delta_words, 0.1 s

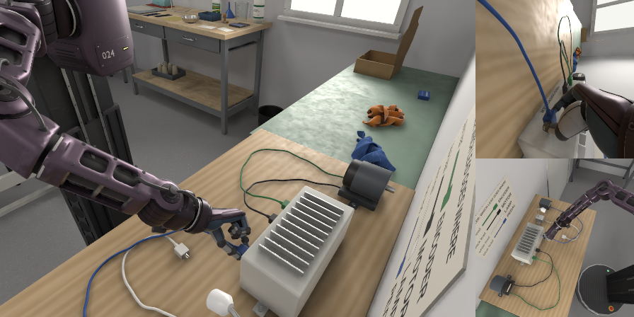R 22 483 347, 55 73 -41, 56 4 83, 9, tips 14 23 104, 13 51 105, 6 38 53, -9 35 47, -18 36 43. Camera 537, 2 59 80, 100 -3 0

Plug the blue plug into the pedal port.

R right 7 up 1 near 6 tipnear 2 ccw 3 tipleft 1 close 9t502529487i505471485m500500500r500500500l500500500
